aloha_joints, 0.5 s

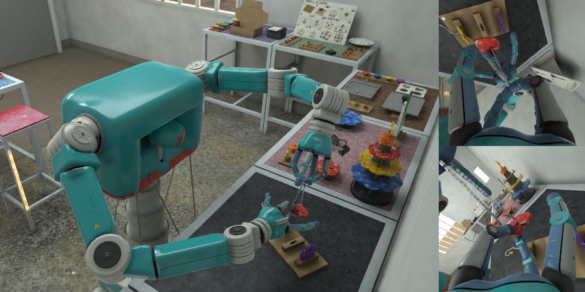R joints 56 37 -49 83 132 -32 108, 563 -3 145, 21 97 -11, -2 -11 -99, 0, tips 0 -6 122, 75 0 122, 0 8 123, -83 0 119. L joints 100 29 -64 56 -69 77 51, 584 -9 253, 4 -54 -84, 100 6 0, 0, tips 0 3 112, 75 0 122, 0 -5 113, -75 0 122. Torso joints 337. Base. Camera 796 -757 817, -45 72 -53, 84 55 3
[1.742, 0.511, -1.116, 0.972, -1.196, 1.350, 0.899, 0.00, 0.000, 0.003, 0.112, 0.075, 0.000, 0.122, 0.000, -0.005, 0.113, -0.075, 0.000, 0.122, 0.977, 0.642, -0.853, 1.449, 2.311, -0.563, 1.890, 0.00, 0.000, -0.006, 0.122, 0.075, 0.000, 0.122, 0.000, 0.008, 0.123, -0.083, 0.000, 0.119, 0.337, 0.000, 0.000, 0.000]

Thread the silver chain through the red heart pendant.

[1.736, 0.512, -1.118, 0.978, -1.199, 1.344, 0.899, 0.00, 0.000, -0.004, 0.106, 0.075, 0.000, 0.122, 0.000, 0.007, 0.104, -0.076, 0.000, 0.122, 0.985, 0.647, -0.855, 1.456, 2.310, -0.559, 1.901, 0.00, 0.000, 0.008, 0.113, 0.075, 0.000, 0.122, 0.000, -0.014, 0.107, -0.085, 0.000, 0.117, 0.337, 0.000, 0.000, 0.000]
